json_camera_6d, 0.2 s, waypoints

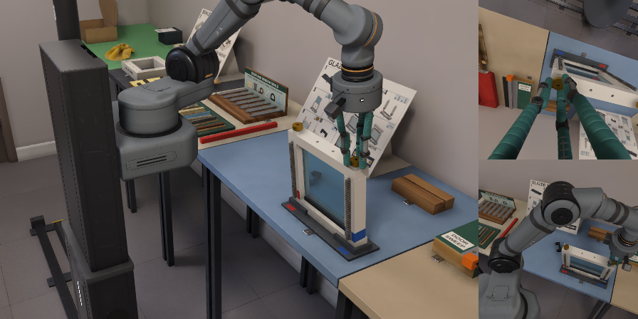R 261 -1 1129, 11 85 52, -99 9 7, 25. Base. Camera 769, 1 -89 -45
{"arm": {"position": [0.261, -0.001, 1.129], "rotation": [-0.017, 0.527, -0.850, -0.994, 0.086, 0.073], "gripper": 0.025}, "base": [0.000, 0.000, 0.000]}

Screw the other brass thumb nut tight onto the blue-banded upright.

{"arm": {"position": [0.268, -0.004, 1.132], "rotation": [-0.019, 0.511, -0.859, -0.996, 0.064, 0.060], "gripper": 0.000}, "base": [0.000, 0.001, 0.000]}
